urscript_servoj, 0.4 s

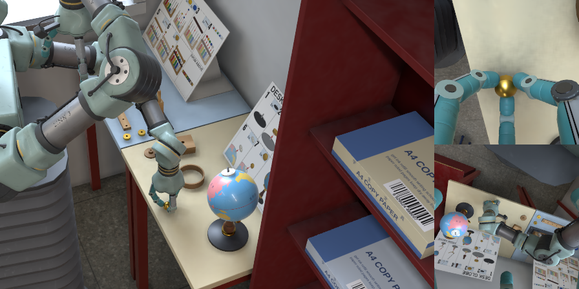R joints 129 9 -65 104 -92 132 152, 253 6 611, 0 0 -100, 0 100 0, 142, tips 0 -82 147, 71 41 147, -71 41 147. L joints 70 12 -110 81 -129 76 90, 468 30 22, 0 0 -100, 82 57 0, 19, tips 0 16 146, 16 -8 147, -17 -9 146. Torso joints 495. Base. Camera 164 -1197 1533, 24 67 -70, 96 -28 7
servoj([2.2433, 0.1619, -1.1385, 1.8229, -1.6087, 2.3063, 2.6521]) # right
rq_move(0) # right
set_thumb([0.000, -0.082, 0.147]) # right
set_index([0.071, 0.041, 0.147]) # right
set_middle([-0.071, 0.041, 0.147]) # right
servoj([1.2258, 0.2037, -1.9134, 1.4125, -2.2492, 1.3339, 1.5697]) # left
rq_move(220) # left
set_thumb([0.000, 0.016, 0.146]) # left
set_index([0.016, -0.008, 0.147]) # left
set_middle([-0.017, -0.009, 0.146]) # left
set_torso([0.495])
set_base([0.000, 0.000, 0.0000])

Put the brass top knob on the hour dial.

servoj([1.3580, 0.2707, -1.8092, 1.5726, -2.2101, 1.4534, 1.7427]) # left
rq_move(248) # left
set_thumb([0.000, 0.008, 0.143]) # left
set_index([0.003, -0.002, 0.140]) # left
set_middle([-0.004, -0.003, 0.140]) # left
